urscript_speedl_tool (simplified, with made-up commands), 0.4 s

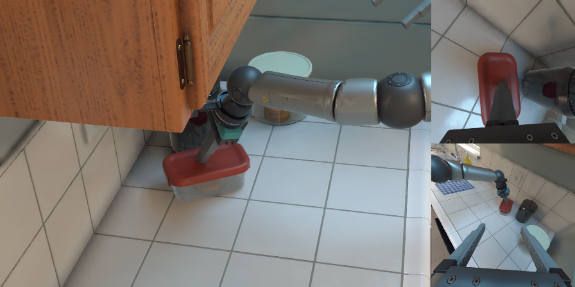R 312 585 1290, -78 53 -34, -48 -15 86, 80. L -75 814 1152, -40 86 31, -26 -43 86, 0. Camera 1813, -3 56 83, 100 6 0

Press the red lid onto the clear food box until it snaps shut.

right: speedl(in_tool([0.000, 0.000, 0.000, 0.00, 0.00, 0.00]), a=5)
right: rq_move(0)
left: speedl(in_tool([-0.007, -0.012, 0.019, 0.00, 0.00, 0.00]), a=5)
left: rq_move(255)
